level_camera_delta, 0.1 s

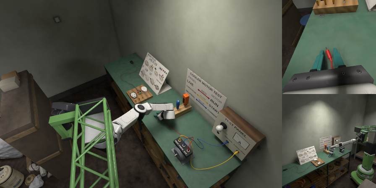R 14 1317 969, -51 67 54, 72 0 69, 29. Base. Camera 1336, -7 72 69, 99 10 0

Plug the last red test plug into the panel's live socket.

R500502500500500500471 B500500500
